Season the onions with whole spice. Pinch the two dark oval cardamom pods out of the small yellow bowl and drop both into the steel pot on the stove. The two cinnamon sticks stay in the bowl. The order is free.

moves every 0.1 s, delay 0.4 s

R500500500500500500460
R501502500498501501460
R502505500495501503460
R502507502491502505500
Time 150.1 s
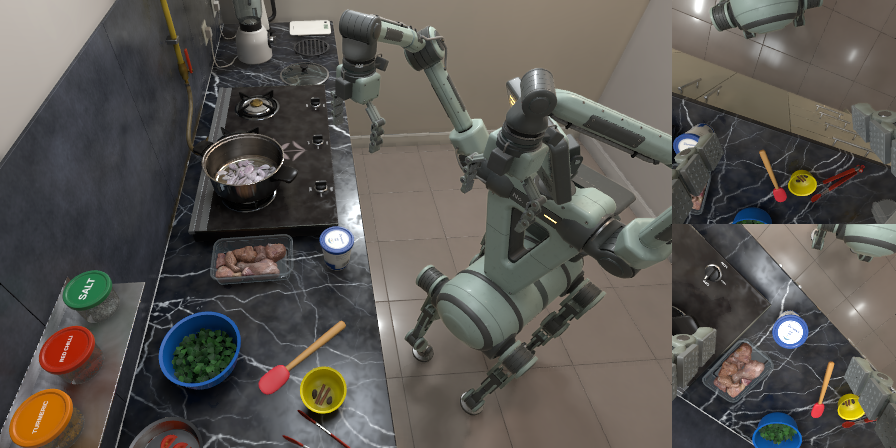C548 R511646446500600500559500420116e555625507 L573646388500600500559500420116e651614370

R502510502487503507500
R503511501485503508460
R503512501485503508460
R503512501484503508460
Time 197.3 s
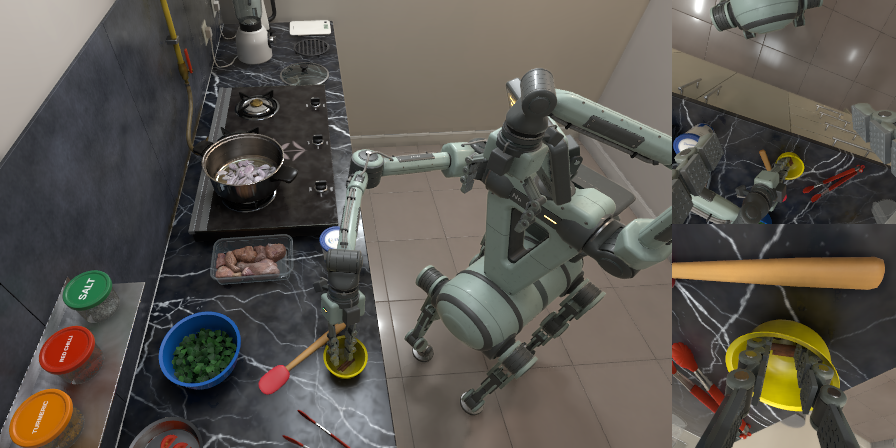C548 R501730356498592462589519541023e519684462 L573646388500600500559500420116e650615370

hold
hold
R499502500501500500496
hold
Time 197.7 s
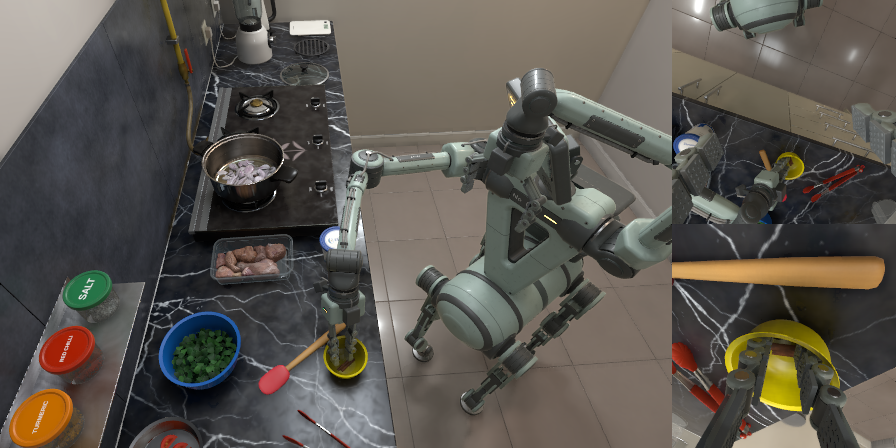C548 R501730356498592461589519540023e519684462 L573646388500600500559500420116e650615370

hold
hold
hold
hold
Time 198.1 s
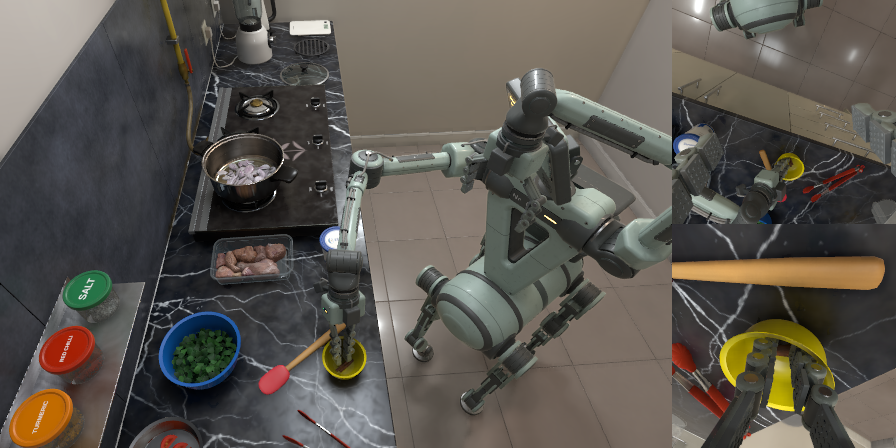C548 R501731356498592462589519541013e519685462 L573646388500600500559500420116e650615370

hold
R500499499505501499500
R499497498510501497500
R499496497513500496500
R499496498513499496500
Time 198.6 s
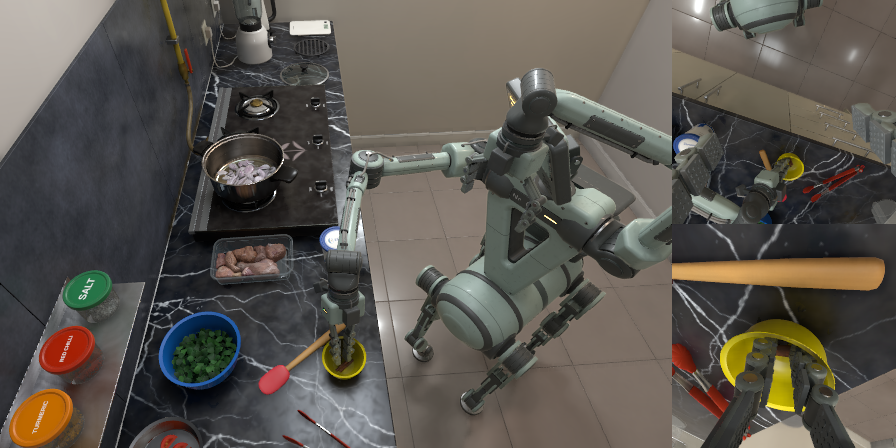C548 R501731356498592462589519541014e519684462 L573646388500600500559500420116e650615370

R499497498511499498500
R500498499509500499500
hold
hold
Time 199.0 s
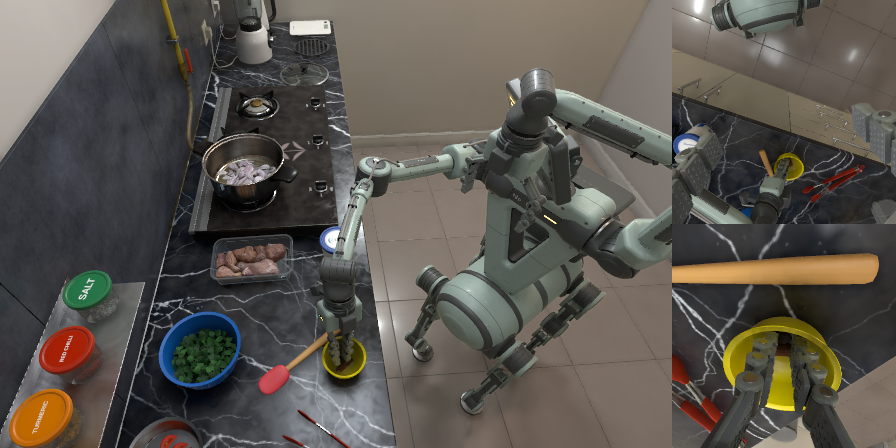C548 R501729355503597476590507542014e523682452 L573646388500600500559500420116e650615370

hold
hold
R499500499501507499500
R498500499501515499500
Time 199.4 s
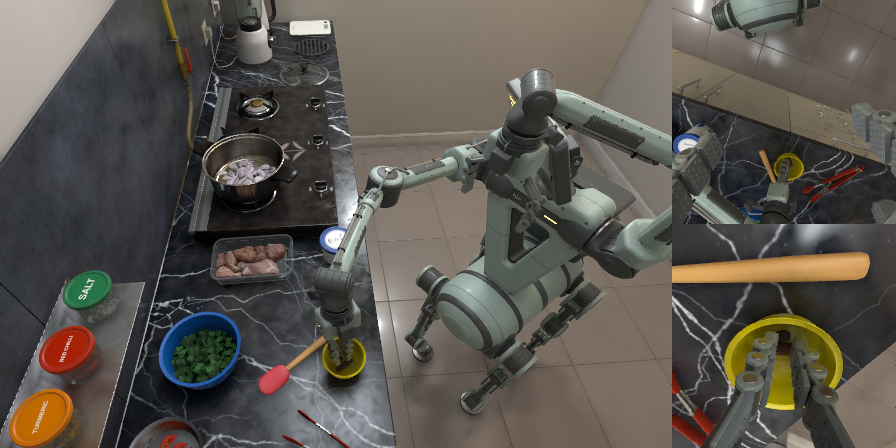C548 R501729355505599487590501543014e529681441 L573646388500600500559500420116e650615370

R498501499502517499500
R498502500503516498500
R499504499503513498500
R500505499502507499500
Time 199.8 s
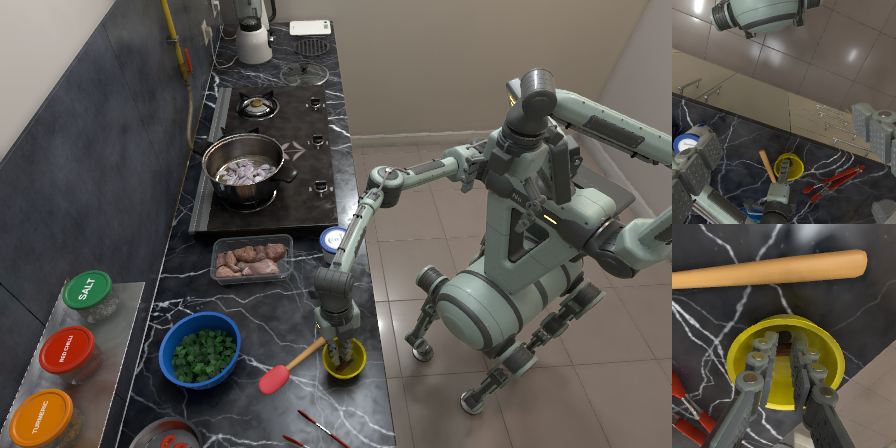C548 R500729354505599487594500533014e529681440 L573646388500600500559500420116e650615370

R500504500500496499500e501498498
R500502501499487499500
R500501500497483499500
R501501500496481498500
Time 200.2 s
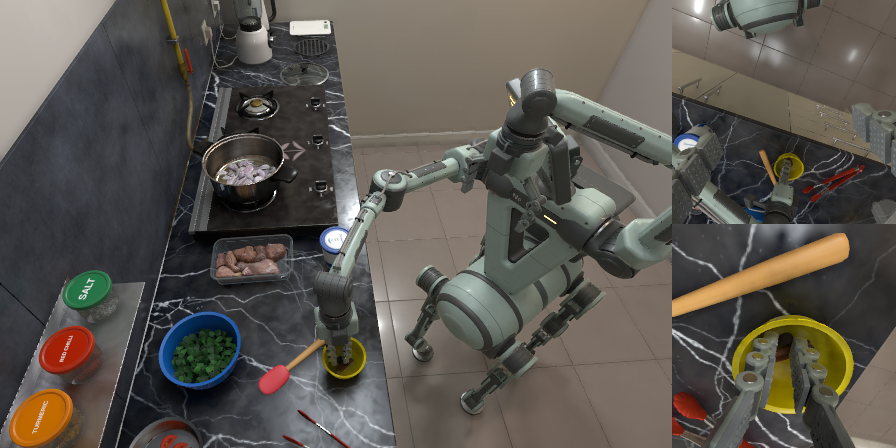C548 R500730354505599490599497515014e531681437 L573646388500600500559500420116e650615370

R500501501495482498500
R500501501494482499500
R500500501495482499500
R501500500496482499500
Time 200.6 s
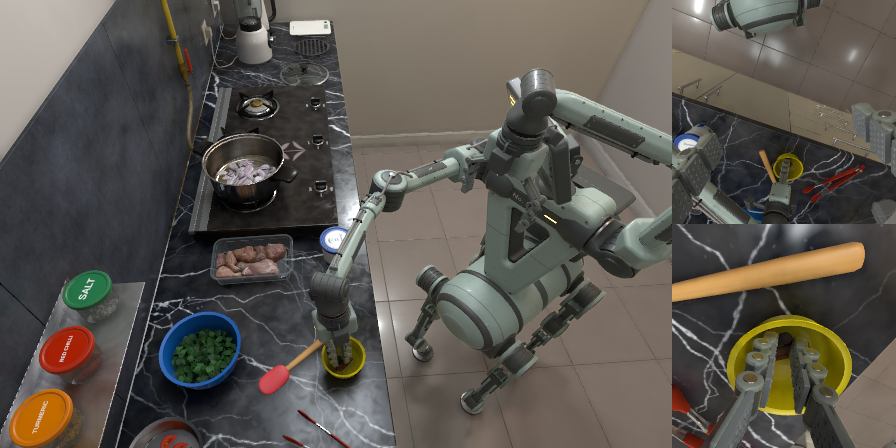C548 R500731354509599488594496534014e531681438 L573646388500600500559500420116e650615369

R501500500497482501500
R501501500498484501500
R500501501499490501500
hold
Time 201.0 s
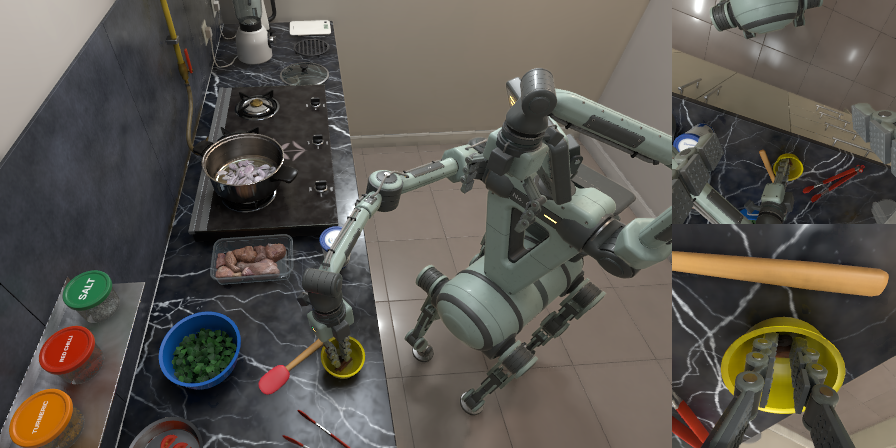C548 R500731355515597484579498562014e529683440 L573646388500600500559500420116e650615369

R500500500
hold
R500500499500500500512
R500497500503500503500
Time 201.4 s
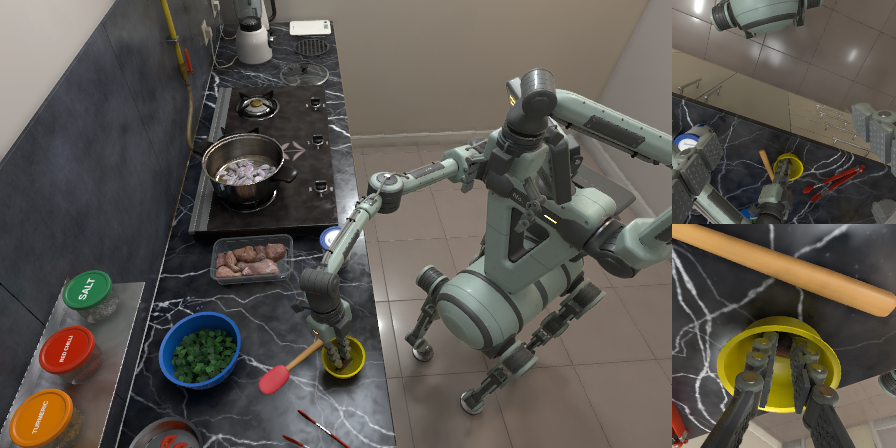C548 R500731355516597484568501574014e529684439 L573646388500600500559500420116e650615369

R501493501506500507500
R501493500508500511500
R500495501510500513500
R500498501511499514500e514488486
